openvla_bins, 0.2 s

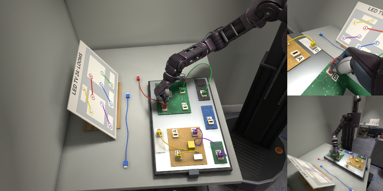R 97 37 1170, 23 83 50, -95 30 -6, 0, tips 13 33 105, 14 45 106, 5 38 53, -8 36 47, -18 35 43. Base. Camera 1040, -6 -62 -78

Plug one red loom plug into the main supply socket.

128 127 128 116 132 128 1 128 128 128 128 128 128 128 128 128 128 128 128 128 128 128 128 128 128
